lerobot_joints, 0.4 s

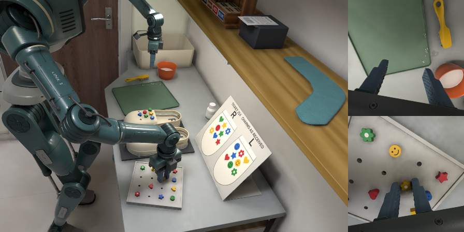R joints 48 36 -77 67 -117 67 -98, 485 -263 27, 0 0 -100, 76 65 0, 21. L joints 79 69 -105 110 77 -68 44, 389 336 181, 0 1 -100, 0 100 1, 60. Torso joints 456. Base. Camera 453 -982 868, 5 79 -61, 99 2 10
{"right_j1.pos": 48.2, "right_j2.pos": 36.1, "right_j3.pos": -76.5, "right_j4.pos": 67.5, "right_j5.pos": -117.1, "right_j6.pos": 66.6, "right_j7.pos": -97.8, "right_grip.pos": 19, "left_j1.pos": 78.9, "left_j2.pos": 69.1, "left_j3.pos": -104.6, "left_j4.pos": 109.8, "left_j5.pos": 76.8, "left_j6.pos": -68.4, "left_j7.pos": 43.5, "left_grip.pos": 54, "t1.pos": 456.1, "forward.pos": 0.0, "left.pos": 0.0, "turn_left.pos": 0.0}

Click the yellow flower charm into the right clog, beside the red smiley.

{"right_j1.pos": 48.2, "right_j2.pos": 36.2, "right_j3.pos": -76.4, "right_j4.pos": 67.7, "right_j5.pos": -117.1, "right_j6.pos": 66.7, "right_j7.pos": -97.5, "right_grip.pos": 0, "left_j1.pos": 78.9, "left_j2.pos": 69.2, "left_j3.pos": -104.6, "left_j4.pos": 109.8, "left_j5.pos": 76.8, "left_j6.pos": -68.4, "left_j7.pos": 43.5, "left_grip.pos": 54, "t1.pos": 456.1, "forward.pos": 0.0, "left.pos": 0.0, "turn_left.pos": 0.0}
